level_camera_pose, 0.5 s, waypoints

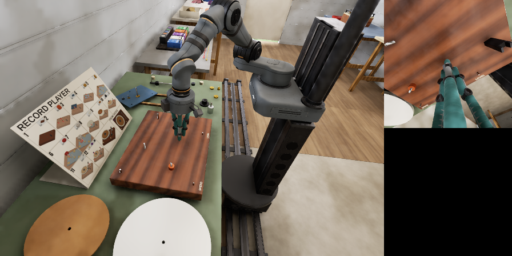R -20 557 598, -1 100 0, 2 0 100, 19. Base. Camera 651, 4 66 75, 100 -6 0
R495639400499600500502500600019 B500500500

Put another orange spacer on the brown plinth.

R495645400499600500502500600000
